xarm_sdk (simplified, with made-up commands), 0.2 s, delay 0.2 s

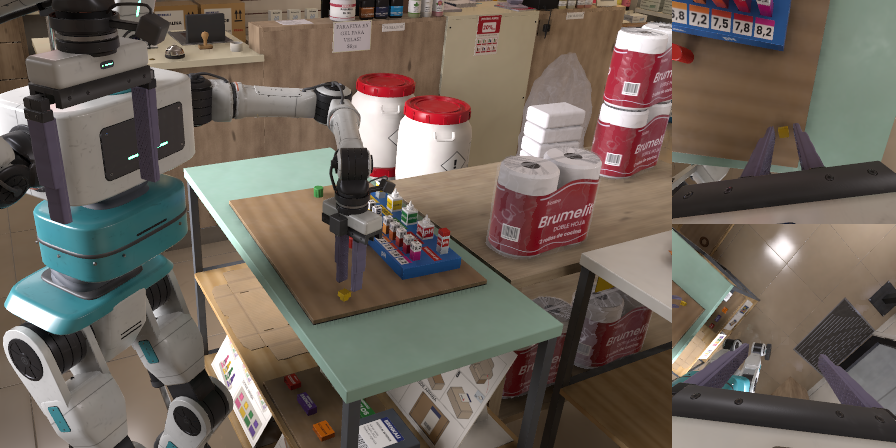R 410 -332 457, 0 0 -100, 0 -100 0, 128. L 458 218 58, 1 1 -100, 94 -34 0, 34. Base. Camera 986 -836 788, -42 79 -45, 87 49 3
right.set_servo_cartesian([410.3, -332.3, 457.3, 180.0, 0.0, 0.0])
right.set_gripper_position(850)
left.set_servo_cartesian([458.3, 218.5, 57.7, 179.9, -0.6, 70.2])
left.set_gripper_position(226)
base.move(0.0, 0.0, 0.0)

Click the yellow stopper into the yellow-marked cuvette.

right.set_servo_cartesian([410.3, -332.1, 457.4, 180.0, 0.0, 0.0])
left.set_servo_cartesian([453.3, 209.7, 54.7, 180.1, -0.1, 70.3])
base.move(0.1, 0.0, 0.0)
